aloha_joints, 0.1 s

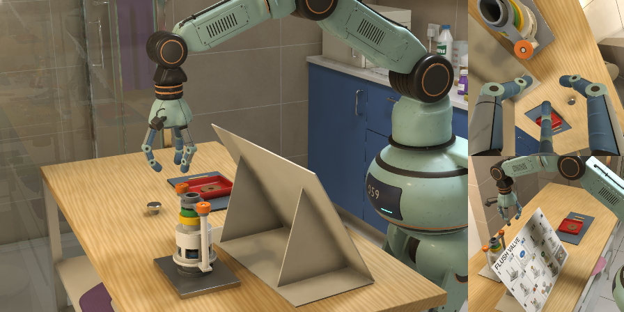R joints 1 45 61 0 69 65, 635 -11 208, -1 0 -100, 40 -91 -1, 51, tips 0 -34 147, 29 17 147, -29 17 146. Torso joints 312. Base. Camera 1096 1405 695, -37 -88 -30, -92 40 -2
[0.019, 0.793, 1.066, 0.005, 1.203, 1.133, 0.36, 0.000, -0.034, 0.147, 0.029, 0.017, 0.147, -0.029, 0.017, 0.146, 0.312, 0.000, 0.000, 0.000]

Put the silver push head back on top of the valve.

[0.114, 0.817, 1.101, 0.011, 1.143, 0.602, 0.36, 0.000, -0.033, 0.147, 0.029, 0.016, 0.146, -0.029, 0.018, 0.146, 0.312, 0.000, 0.000, 0.000]
